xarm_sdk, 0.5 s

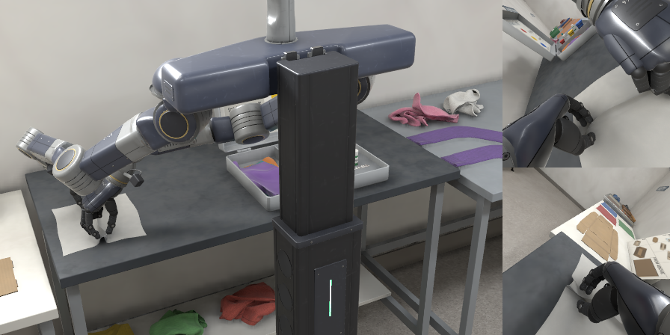R 352 370 15, 0 1 -100, 1 100 1, 16, tips 15 31 124, 24 63 125, 6 63 125, -10 40 66, -21 39 59. L 516 366 15, -1 -1 -100, 2 100 -1, 16, tips 15 -31 124, 24 -62 125, 6 -64 125, -10 -40 66, -21 -39 59. Base. Camera -1145 629 924, 81 -38 -45, -44 -90 -3
right.set_servo_cartesian([352.1, 369.7, 15.0, 179.4, -0.1, 179.3])
right.set_gripper_position(145)
right.move_thumb(15.1, 31.5, 124.0)
right.move_index(23.6, 62.8, 125.0)
right.move_middle(6.0, 62.9, 125.4)
right.move_ring(-9.6, 40.2, 66.1)
right.move_little(-21.5, 39.2, 59.0)
left.set_servo_cartesian([515.8, 366.4, 14.9, -179.7, -0.6, 179.1])
left.set_gripper_position(145)
left.move_thumb(14.9, -31.3, 124.1)
left.move_index(23.7, -61.8, 125.3)
left.move_middle(6.4, -63.5, 125.3)
left.move_ring(-10.1, -39.9, 65.6)
left.move_little(-21.5, -39.1, 59.1)
base.move(0.0, 0.0, 0.0)

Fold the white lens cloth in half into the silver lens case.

right.set_servo_cartesian([352.6, 369.7, 16.3, 179.5, -0.1, 178.8])
right.set_gripper_position(214)
right.move_thumb(15.1, 26.3, 125.1)
right.move_index(23.5, 65.4, 125.3)
right.move_middle(6.0, 66.1, 125.4)
right.move_ring(-9.6, 40.2, 66.5)
right.move_little(-21.3, 39.2, 59.2)
left.set_servo_cartesian([516.3, 366.6, 16.7, -179.6, -0.2, 178.6])
left.set_gripper_position(258)
left.move_thumb(14.9, -24.3, 124.1)
left.move_index(23.9, -69.1, 125.3)
left.move_middle(6.4, -67.6, 125.3)
left.move_ring(-10.1, -39.9, 66.2)
left.move_little(-21.0, -39.1, 59.2)
base.move(0.0, -0.1, 0.0)
